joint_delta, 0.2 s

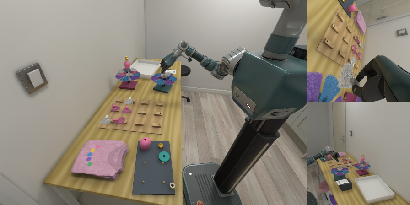R joints -35 49 65 107 95 -80 -86, 341 -524 197, 47 -27 -84, 54 84 3, 0, tips 15 37 124, 16 57 125, 7 45 63, -11 43 56, -22 42 51. Torso joints 705. Base. Camera 526 435 634, -10 -79 -60, -99 11 2

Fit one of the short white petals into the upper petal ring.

R474477559481536448443500t501510496i502490496m500500501r500500500l500500500 B500500500
